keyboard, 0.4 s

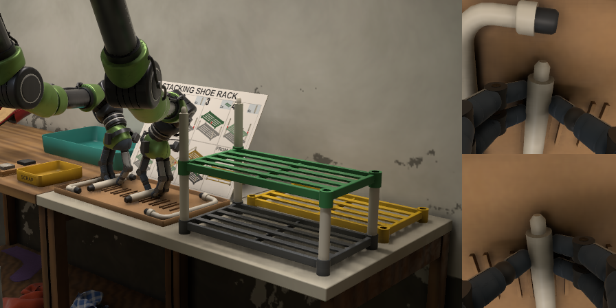R -202 519 1830, -7 99 -8, 76 0 -65, 14, tips 0 -14 143, 12 17 146, -12 17 146. L -315 519 1932, -7 99 -8, 77 1 -64, 14, tips 0 15 143, 12 -16 146, -12 -16 146. Base. Camera 541, 0 22 97, 100 -1 0

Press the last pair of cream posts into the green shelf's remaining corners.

R> a4 r33 s4 i1 l1 x14 L> d1 r34 w1 i1 l1 x14 thumb 0 1 1
